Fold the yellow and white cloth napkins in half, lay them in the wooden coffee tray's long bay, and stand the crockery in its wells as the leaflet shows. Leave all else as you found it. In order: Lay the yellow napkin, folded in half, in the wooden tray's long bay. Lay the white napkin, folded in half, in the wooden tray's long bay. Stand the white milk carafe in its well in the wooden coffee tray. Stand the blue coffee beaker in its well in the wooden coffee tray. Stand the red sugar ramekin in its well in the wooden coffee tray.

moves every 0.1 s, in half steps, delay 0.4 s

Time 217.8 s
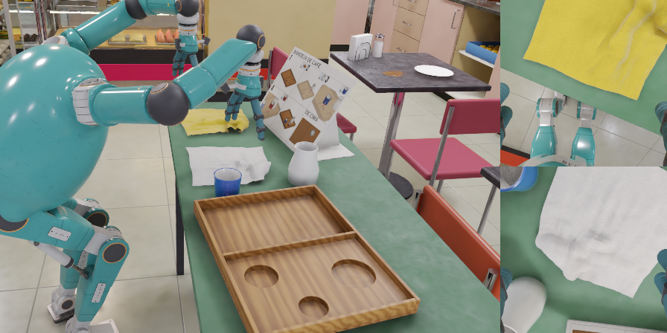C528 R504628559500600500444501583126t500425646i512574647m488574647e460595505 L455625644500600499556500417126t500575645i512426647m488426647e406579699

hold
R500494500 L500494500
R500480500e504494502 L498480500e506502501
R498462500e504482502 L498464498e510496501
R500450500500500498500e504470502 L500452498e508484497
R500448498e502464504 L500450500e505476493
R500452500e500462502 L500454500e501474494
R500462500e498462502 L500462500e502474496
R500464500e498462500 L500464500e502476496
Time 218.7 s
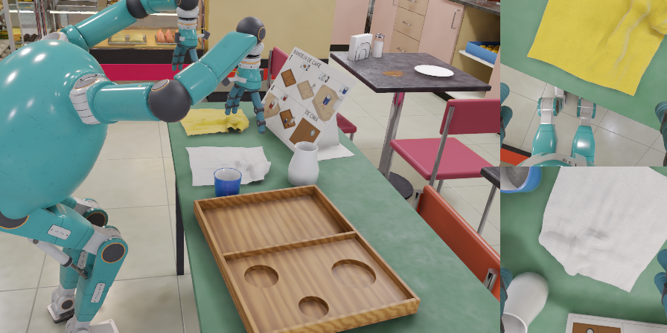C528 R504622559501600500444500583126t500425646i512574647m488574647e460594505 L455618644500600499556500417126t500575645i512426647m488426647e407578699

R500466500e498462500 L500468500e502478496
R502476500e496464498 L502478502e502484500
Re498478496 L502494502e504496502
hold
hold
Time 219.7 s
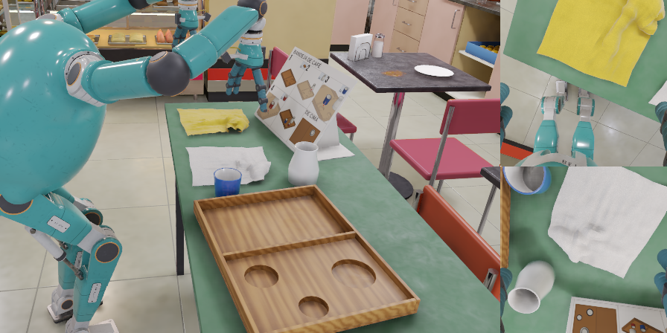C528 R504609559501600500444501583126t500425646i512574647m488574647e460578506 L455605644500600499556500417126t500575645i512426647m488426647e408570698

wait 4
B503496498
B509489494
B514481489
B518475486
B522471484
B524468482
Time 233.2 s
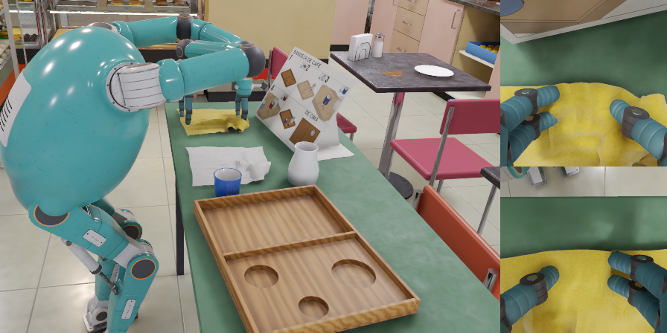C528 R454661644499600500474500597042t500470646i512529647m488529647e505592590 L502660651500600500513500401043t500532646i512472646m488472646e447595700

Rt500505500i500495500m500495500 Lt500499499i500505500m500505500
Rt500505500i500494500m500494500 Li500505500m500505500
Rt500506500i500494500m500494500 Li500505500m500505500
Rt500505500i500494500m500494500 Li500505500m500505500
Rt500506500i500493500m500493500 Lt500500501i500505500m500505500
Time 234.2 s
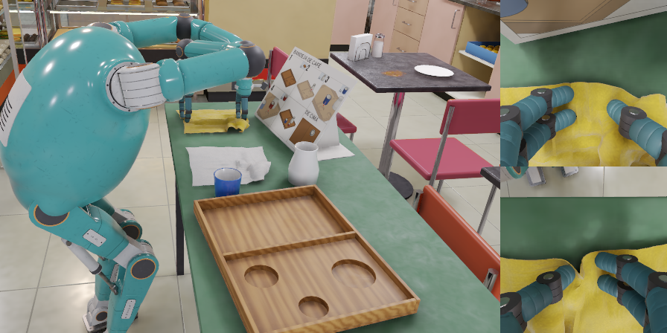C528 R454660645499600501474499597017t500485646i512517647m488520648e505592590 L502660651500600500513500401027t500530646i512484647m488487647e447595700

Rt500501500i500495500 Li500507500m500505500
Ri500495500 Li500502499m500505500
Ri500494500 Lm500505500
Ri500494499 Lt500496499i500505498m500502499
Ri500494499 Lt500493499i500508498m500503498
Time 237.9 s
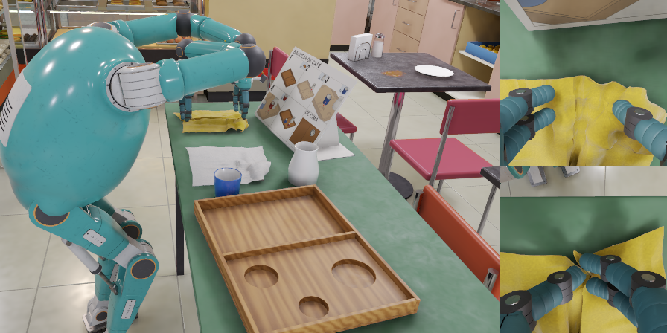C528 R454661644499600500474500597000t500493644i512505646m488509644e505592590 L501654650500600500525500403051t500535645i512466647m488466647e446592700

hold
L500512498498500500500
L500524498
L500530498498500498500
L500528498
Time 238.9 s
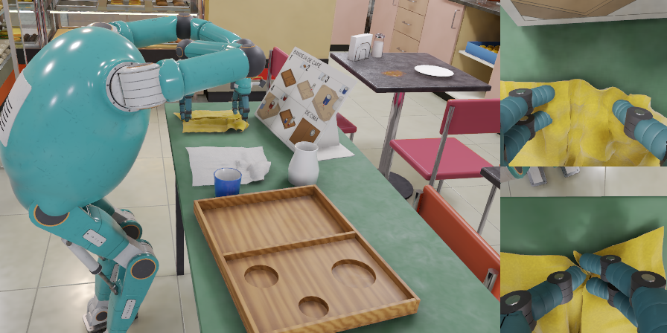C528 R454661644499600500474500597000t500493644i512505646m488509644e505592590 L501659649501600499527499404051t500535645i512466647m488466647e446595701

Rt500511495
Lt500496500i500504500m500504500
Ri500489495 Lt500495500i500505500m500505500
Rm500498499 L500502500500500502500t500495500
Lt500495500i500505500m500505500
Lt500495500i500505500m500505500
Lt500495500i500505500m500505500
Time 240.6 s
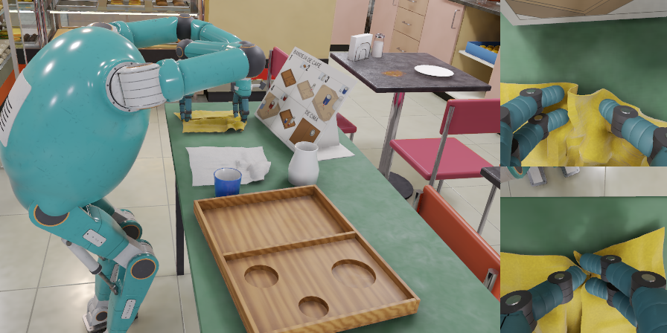C528 R454661644499600500474500597000t500494645i512505646m488508644e505592590 L501660649500600499528499404027t500522646i512475647m488480646e447596700

Lt500496500m500505500
Lt500496500i500505500m500506500
Lt500495500i500505500m500501500
Lt500495500i500505500m500501499
Lt500495500i500505500
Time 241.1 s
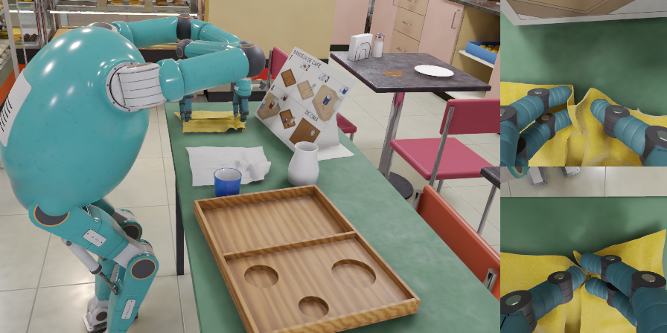C528 R454661644499600500474500597000t500494645i512505646m488508644e505592590 L501660649500600499528499404013t500514645i512482647m488486647e447596700

Lt500495500i500506500
Lt500495500
Lt500495500i500501499
L500504498t500498499i500505498m500503499
Lt500495497i500508497m500506498
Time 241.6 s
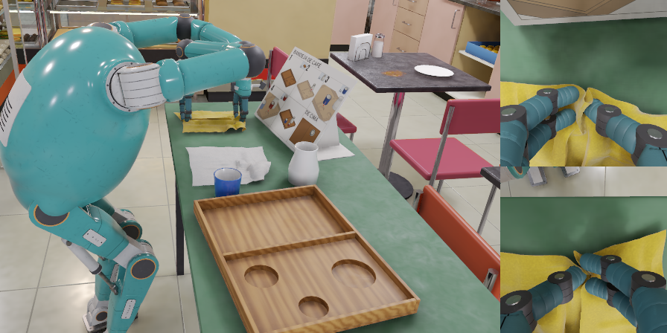C528 R454661644499600500474500597000t500494645i512505646m488508644e505592590 L501660649500600500528500404004t500508645i512488647m488486647e447595700

Lt500493496i500510497m500508498
Lt500489494i500513495m500511496
Lt500489494
hold
hold
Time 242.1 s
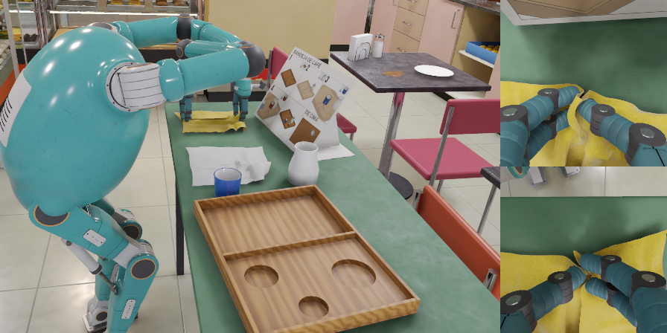C528 R454661644499600500474500597000t500494645i512505646m488508644e505592590 L501660649500600500528500404000t500503645i512489647m488487646e447595700

hold
R500500500
R500498500 L500500498
R500492500 L500494498
R500488500 L500488500
R500482500500506500500i500488495 L500482500500506500500
R500474500500512500500 L500474500500514500500
R502460500500520500500 L500460500500522500500
R502442500500524500500 L498444500502526500500
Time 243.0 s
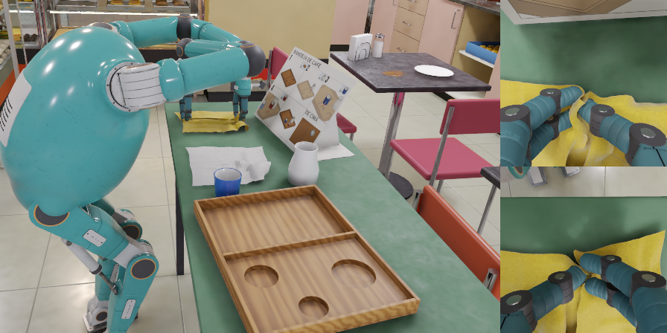C528 R454659644499600500474500597000t500494644i512505647m488508644e505592590 L501659649500600499528499404000t500503645i512490647m488489646e447595700

R502420500500518498500 L498422500502518500500
R500402500500506498500t500510495 L500402500500506500500
R500394496500494498500e489434489 L499394506500496498500
R501398492500486496500 L495398513500488496500
R503418488499478492500 L490420521501476492500
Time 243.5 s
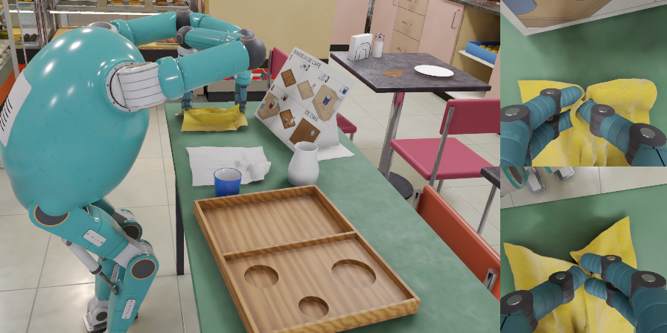C528 R454648644500600500489500599000t500495644i512505647m488508643e505586589 L501648649500600500511500401000t500503645i512490647m488489646e446591700

R504444483501470490500 L487444530501468490500
R506456481501466488500 L486456534501466490500
R506464481501464488500 L486462534501466488500e462472522
R504466483501466488500t500510495 L486466534501466488500
R504470483501470488500 L487470530501468490500
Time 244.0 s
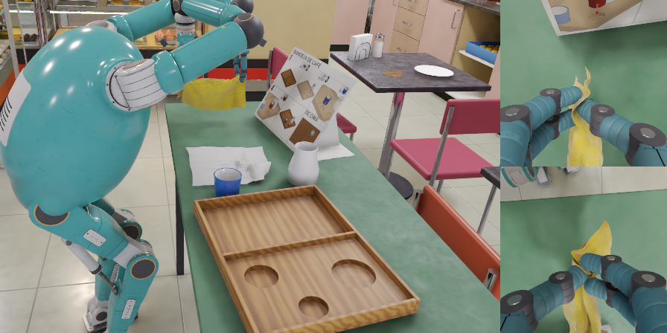C528 R455623642505600501478500597000t500495644i512505647m488507643e502571586 L499623653505600501523500403000t500503645i512490647m488489646e443578701

R505476487501476490500 L492476523501476492500
R503484492499484494500 L496484517501484494500
R502492496500492498500 L497492508
hold
hold
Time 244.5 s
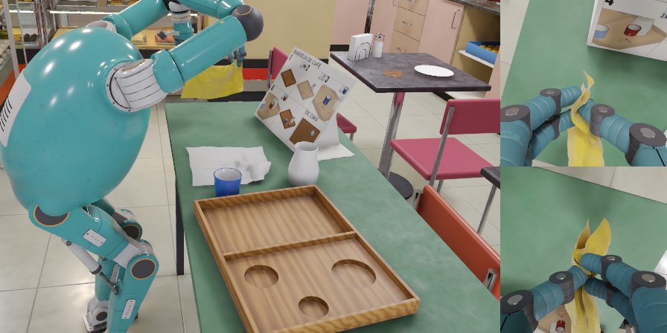C528 R457613638515599505449503586000t500495644i512505647m488507643e501565583 L496613662515599504551496414000t500503645i512491647m488490646e433571707

hold
hold
hold
hold
hold
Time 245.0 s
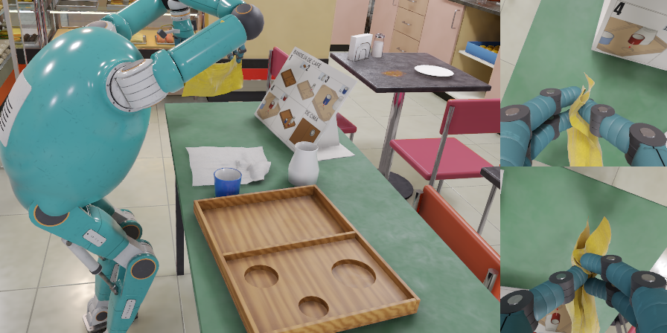C528 R457611637516599506444504583000t500495644i512505647m488507643e501564582 L496611663517598506555495417000t500503645i512491647m488490646e431570708

hold
hold
hold
B500497498
B499493495
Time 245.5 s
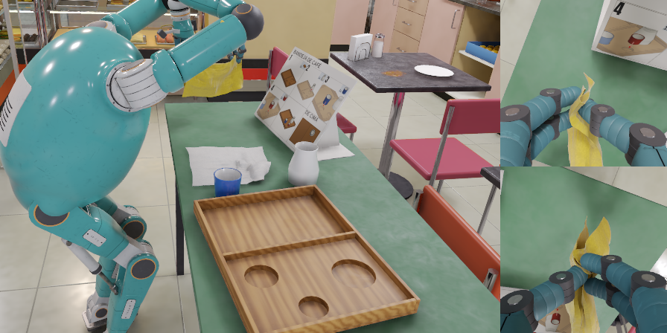C528 R457611637516599506444504583000t500495644i512505647m488507643e501564582 L496611663517598506555495417000t500503645i512491647m488490646e431570708

B498490493
B498487491
B498484488
B498482486
R502500498 B497479484
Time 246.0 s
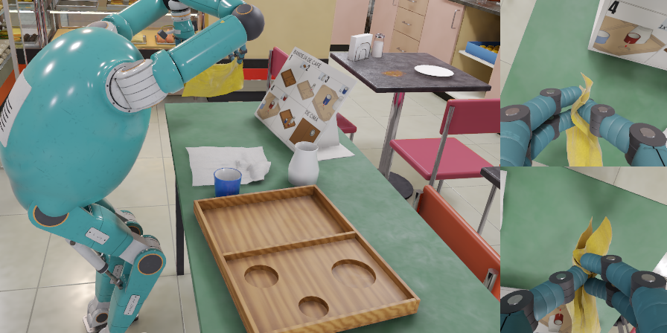C528 R458612635516599505445504584000t500495644i512505647m488507643e502564580 L497611661517598505555495416000t500503645i512491647m488490646e432570706

B496476482
B496473480
B496471479
B496469477
B495468476
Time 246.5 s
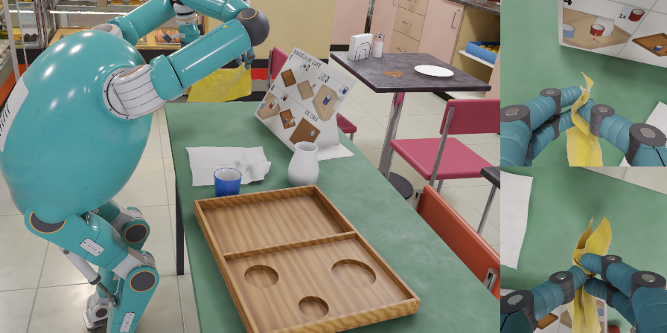C528 R464612622517599505450504586000t500495644i512505647m488507643e504564566 L504611646517598505550495414000t500503645i512491647m488490646e441570695

B494466475
B494464473
B494463472
B494463472
B495462472
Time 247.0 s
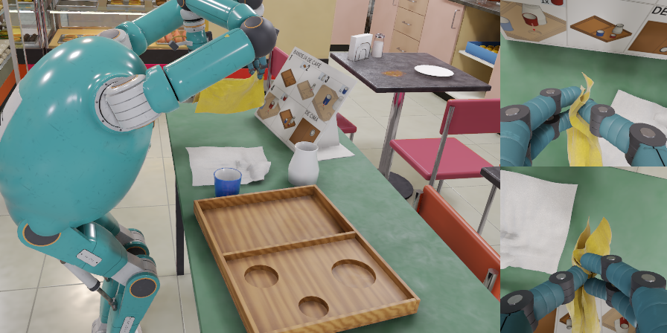C528 R472612599517599503457504590000t500495644i512506647m488507643e507564541 L514611619517598503542495410000t500503645i512491647m488490646e455570675

B495462472
B494462471
B494462471
B494462472
B494463473
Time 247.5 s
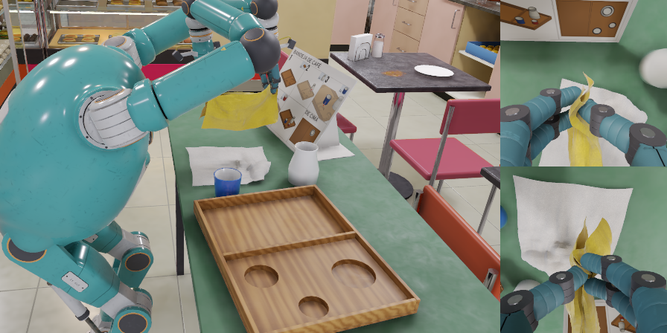C528 R479611570517599501467504594000t500495644i512506647m488507643e508564509 L523611586517598501533496406000t500503645i512491647m488490646e470570648

B494464473
B495465474
B495467475
B495469477
B496471479
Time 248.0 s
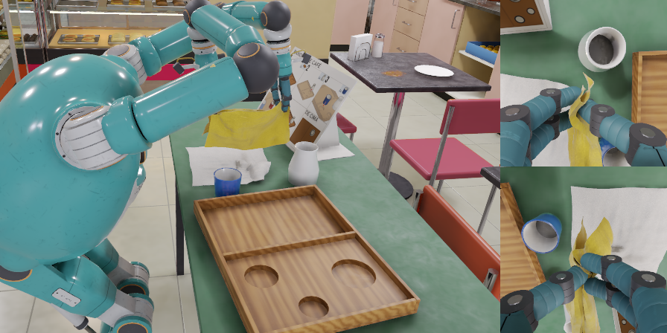C528 R483611540517599500478504597000t500495644i512506647m488507643e505564477 L529611551517598500522496403000t500503645i512491647m488490646e483570619

B496473480
B496476482
B497478484
B498481486
B498484488
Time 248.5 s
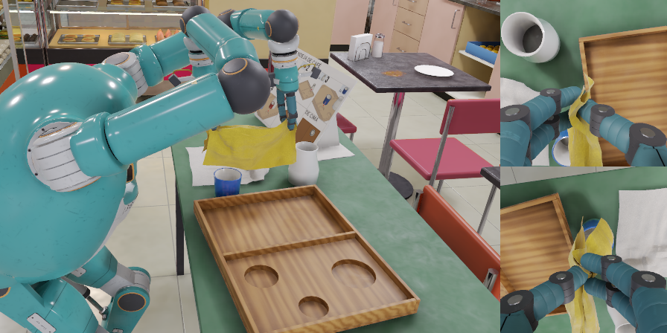C528 R484611516517599498487504599000t500495644i512506647m488507643e500564449 L530611522517598498513496401000t500503645i512491647m488490646e491570593

B498487490
B498490492
B499493495
hold
hold
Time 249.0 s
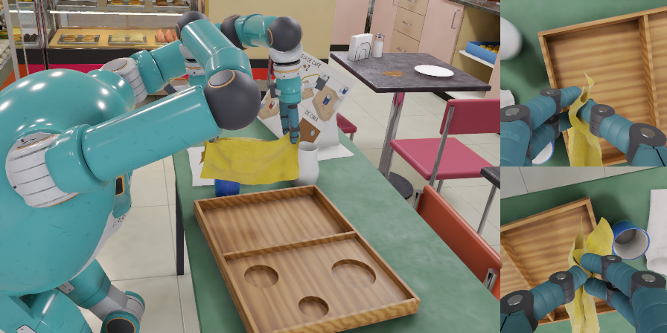C528 R483612500517599497492504600000t500495644i512506647m488507643e495564432 L530611504517598497508496400000t500503645i512491647m488490646e495570576

R500500502
hold
hold
hold
hold
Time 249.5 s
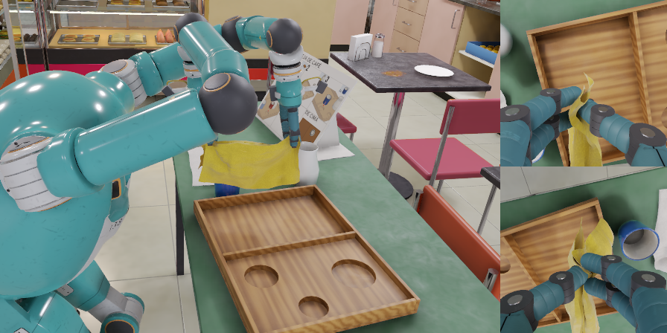C528 R483612497517599497493504600000t500495644i512506647m488507643e494564427 L530611500517598497506496400000t500503645i512491647m488490646e496570571

hold
hold
hold
hold
hold
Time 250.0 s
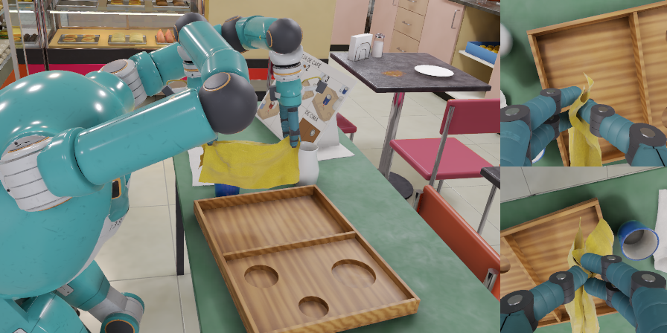C528 R483611497517599497493504600000t500495644i512506647m488507643e494564427 L530611500517598497506495400000t500503645i512491647m488490646e496570571

hold
hold
hold
hold
hold
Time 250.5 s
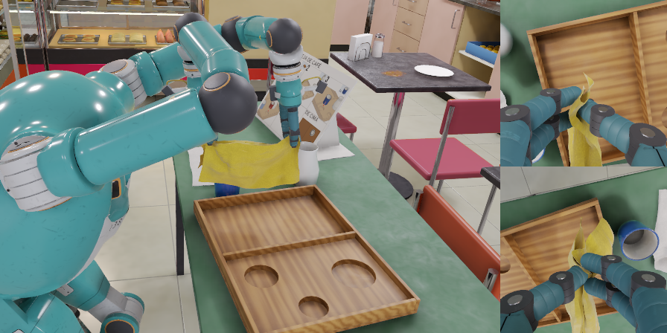C528 R483611497517599497493504600000t500495644i512506647m488507643e494564427 L530611500517598497506495400000t500503645i512491647m488490646e496570571

hold
R508510501502494500500 L505510511502494500500
R518522502502486500500 L513522523502486500500
R530538501502478500500 L524538538504478502500
R538552502504472500500 L530552549504470502500
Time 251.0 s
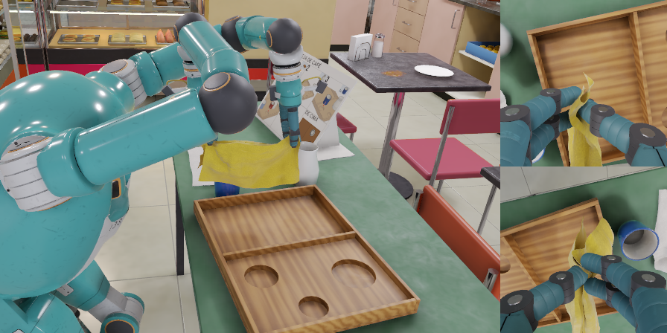C528 R483611497517599497493504600000t500495644i512506647m488507643e494564427 L530611500517598497506495400000t500503645i512491647m488490646e496570571

R538566500506472499500 L529566543504472500500
R532574494504478500500 L523574528504478500500
R522574483502488500500 L518574502504488500500
R515568472 L514570480
R512560462 L512560462
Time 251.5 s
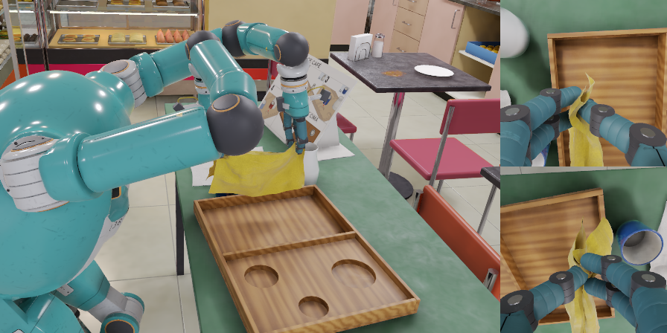C528 R490621497517599503475502597000t500495644i512506647m488507643e497571424 L535621509517599503525498403000t500503645i512491647m488490646e496574575

R515552456e499526452 L515550456
R515544454 L517544454
R515540454 L515540454
R515538456 L515538456e515514458
R515532456 L515534456
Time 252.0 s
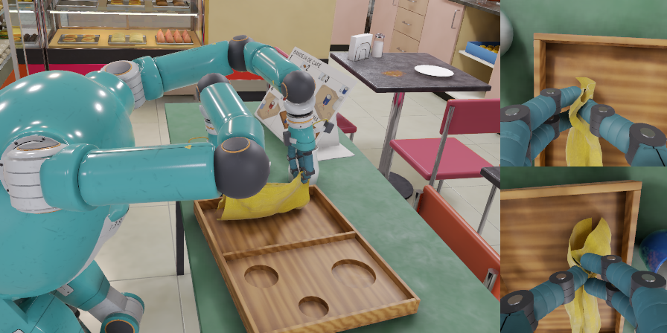C528 R495640491516598506468500595000t500495644i512506647m488507643e500585415 L540640506516599506532501405000t500503645i512491647m488490646e499582572

R515530456 L515528456
R515528458 L513528458
R514526462 L512526464
R511520469 L511520471
R506512483 L506512481
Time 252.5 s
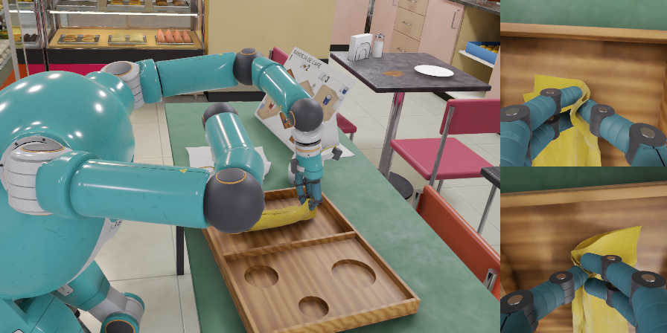C528 R499650478516598506468500595000t500495644i512506647m488507643e498592401 L544650493516599506532501405000t500503645i512491647m488490646e504588559

R501504494
hold
hold
hold
R502500500t500500498i500497497m500506501 L502500498t500499498i500503498m500501499
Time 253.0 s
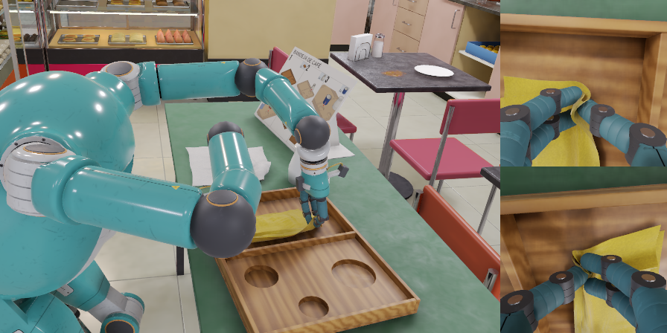C528 R502656470516598506468500595000t500495644i512506647m488507643e495595392 L546656485516598506532500405000t500503645i512491647m488490646e507592550

R502498498t500483501i500515500m500518503 L502498496t500518501i500487500m500487501
R502498496t500472502i500526500m500525503 L502496496t500529501i500477500m500478501
R502496496t500472502i500525500m500521502 L502496496t500528501i500476500m500478501
R502496496t500484501i500518500 L502496496t500518500i500485500
R502492496t500493500 L502492496
R502486496i500504500m500502500 L502486496
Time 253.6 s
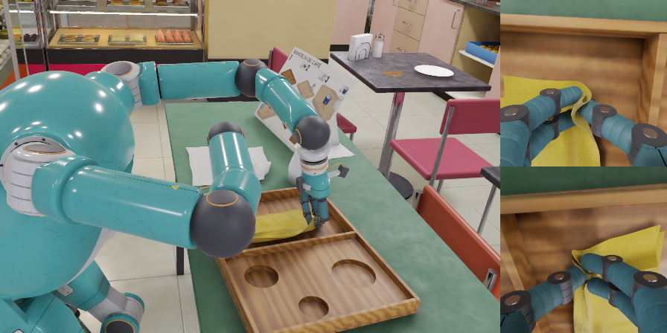C528 R502655470516598506468500595002t500492644i512507646m488513644e495595392 L547655485516598506532500405000t500506644i512489646m488488646e507592550

R500472498 L500474498
R500458500 L500460500
R498440504500498500500e496458502 L497440506500498500500
R499430512498492500500 L490428517498492500500
R499442530498482500500 L475442545498482500500
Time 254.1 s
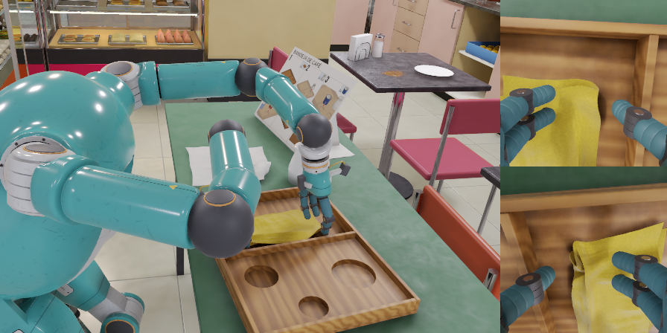C528 R503653469516598506468500595052t500465646i512534647m488534646e494594390 L547653484516598506532500405051t500535646i512467647m488466647e507591548

R498468551496472502500 L460468573496472502500
R497488561496466502500 L453490588496466502500
R497498565496464502500 L450500592496464504500
R497502563496464502500 L448502592496462504500
R497502563496464502500 L448500592496462502500e454492592
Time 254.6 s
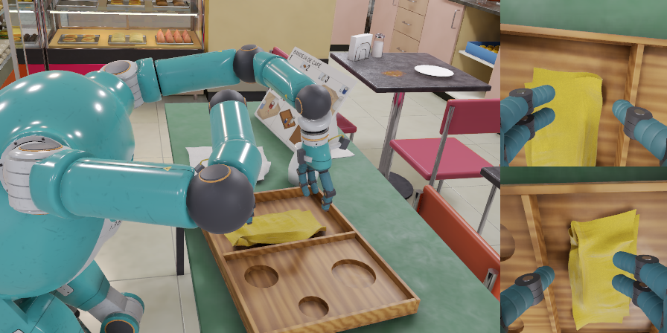C528 R502638472516599506461500592052t500465646i512534647m488534646e494585393 L544638489516599506539499408052t500535646i512467647m488466647e505583554

R497502563496462502500 L450502592494464503500e445488589
R499502563496464500500 L450502590494464505500
R499502563496464500500 L448502592496464504500
R497502563496464502500 L450500592496464502500
R497502563496464502500e499498563 L450502592496464502500
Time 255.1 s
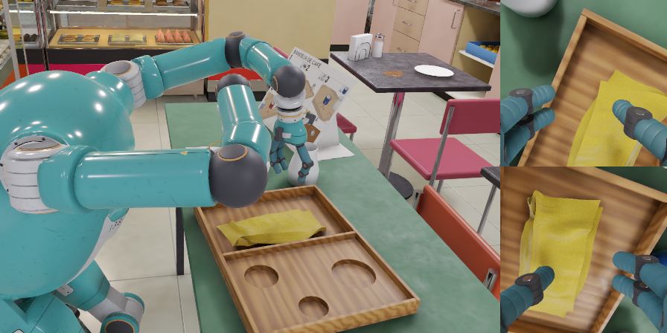C528 R502637489511599507433502574052t500465646i512534647m488534646e499585410 L531637514512599507568497426052t500535646i512467647m488466647e495581579

R497500563496464500500e495494565 L450502592496464504500e415494566
R497500563496464500500e493498565 L448502592496464504500e406488561
R497500565498464502500 L448500592496464502500
R497504563496464502500 L448504592496464504500
R497502563496462502500 L450502592496464504500
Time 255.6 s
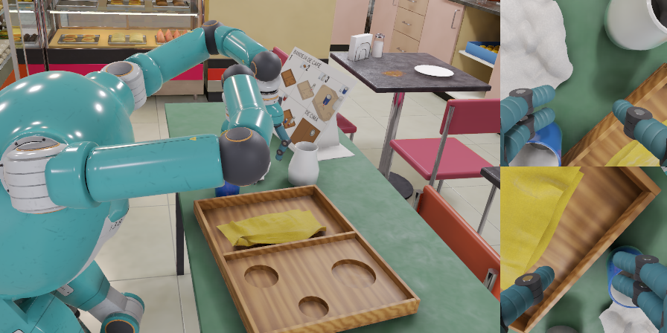C528 R501638506506600505411503546052t500465646i512534647m488534646e500586429 L517638540508600505589496454052t500535646i512467647m488466647e476580602

R497502563496462502500 L448500592496464502500
R497502563496464500500 L448500592496464502500
R497504563498466500500 L450506590496466502500
R496510559498470500500 L455510582496472502500e414500502
R497516545498480500500 L468516554
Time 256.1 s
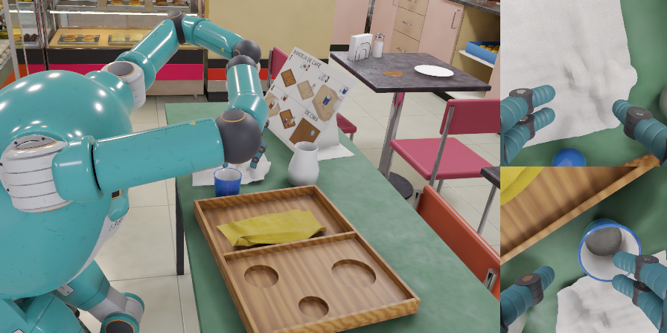C528 R500638524502600503401502512052t500465646i512534647m488534646e497586447 L502638565503600503599498488052t500535646i512467647m488466647e448577616

R499520528 L483520528500500502500
R502514514500498500500 L493514511
hold
L500500500500500500500
hold
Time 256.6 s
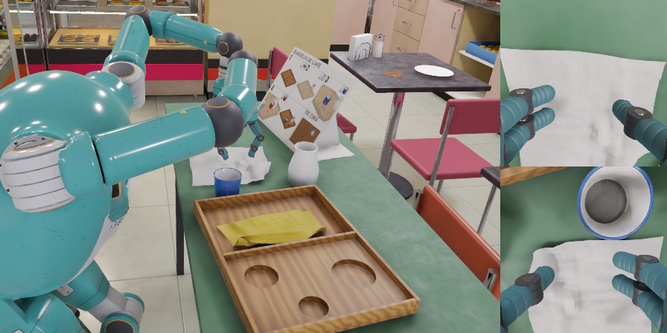C528 R499640540500600500401500484052t500465646i512534647m488534646e489588466 L490640587501600500599499514052t500535646i512467647m488466647e422576619

R500502500 L502504500
R498516500 L504516502500502500500
R496532502e502514498 L507530505500504500500
R497552506e500524500 L511548509500504500500
R497564506e499532506 L513562509500504500500
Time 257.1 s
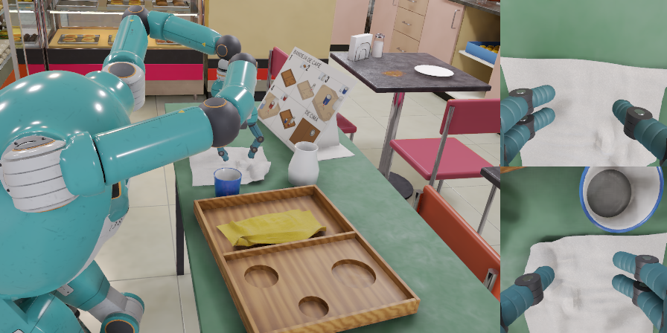C528 R499642541500600500402500483052t500465646i512534647m488534646e488589468 L489642588500600500599500513052t500535646i512467647m488466647e421576618

R498560504e498530504 L509558507500504498500
R500548502 L502546504
R498534500 L500532500
R498522500 L500522500
R500512500 L500512500
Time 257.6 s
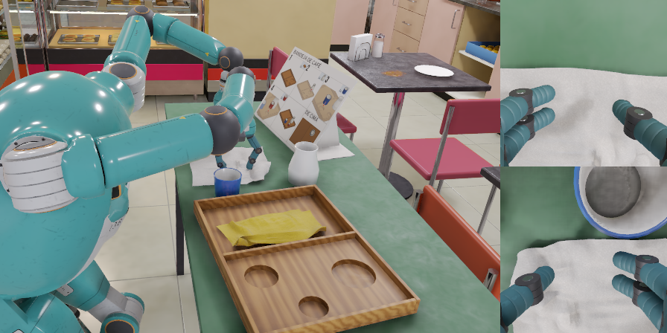C528 R498653542500600500402500483052t500465646i512534647m488534646e488594468 L491652590500600500599500510052t500535646i512467647m488466647e425576619

hold
hold
Rt500506499i500495500m500495500 Lt500495500i500505500m500505500
hold
R502502500t500505500 L502504500t500495500
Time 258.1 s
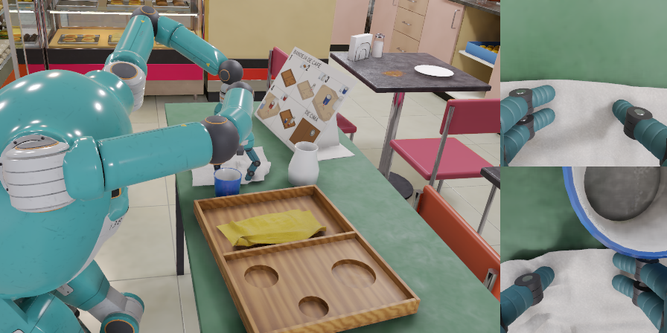C528 R498661543500600500402500483052t500464646i512534646m488534646e488599469 L492660590501600500600499509051t500535646i512467646m488466646e428576619

Rt500504500i500495500m500495500 Lt500495500i500505500m500505500
Rt500504500m500495500 Lt500495500
Rt500505500m500495500 Lt500494500
Rt500505500i500495500m500495500 Lt500494500i500505500m500505500
Rt500505500m500495500 Lt500494500m500505500
Rt500505500m500495500 Lt500494499i500505500m500505500
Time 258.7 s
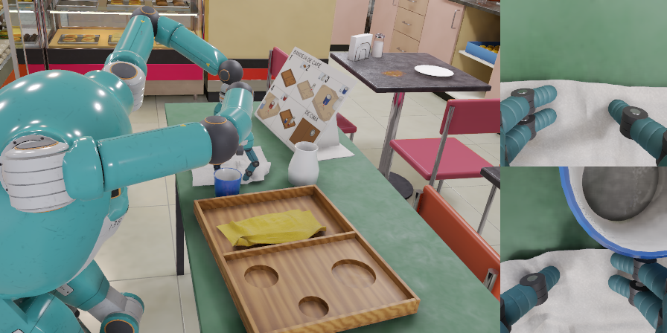C528 R498661543500600500402500482044t500470645i512532646m488530646e488599469 L492660590500600500600500509046t500531646i512468647m488467646e428576619

Rt500504500i500499500m500495500 Lt500493499i500501500m500505500
Rt500504500m500495500 Lm500505500
Rt500504500m500495500 Lt500495500m500505500
Rt500504500i500499500m500495500 Lt500495500m500502500
Rt500504500m500495500 Lt500495500m500501500
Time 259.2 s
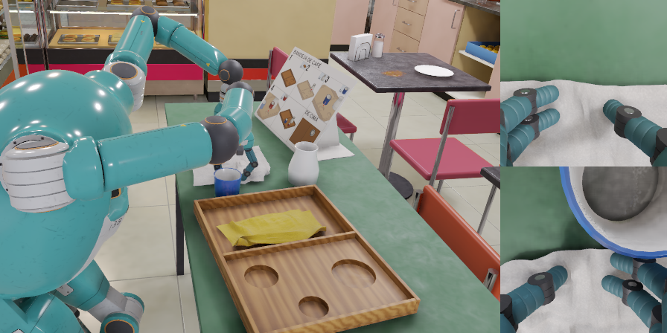C528 R498661543499600500402499483033t500477645i512532647m488523647e488599469 L492660590501600500600499509038t500525646i512470647m488471647e428576619

Rt500504500m500495500 Lt500495500
Rt500504500m500494500 Lt500495500m500501500
R504504500t500504500m500499499 Lt500495500
Rt500504500m500499499 Lt500495500m500501500
Rt500505500i500501500 Lt500495500
